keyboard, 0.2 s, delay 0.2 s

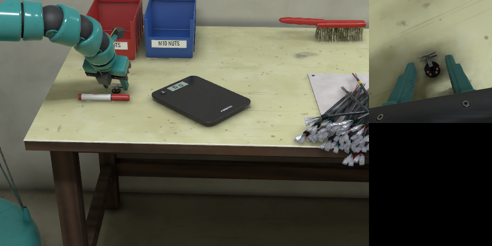R -185 711 1404, 13 82 56, 97 0 -23, 45. Camera 731, 0 51 86, 100 0 0

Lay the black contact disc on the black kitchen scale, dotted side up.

> f3
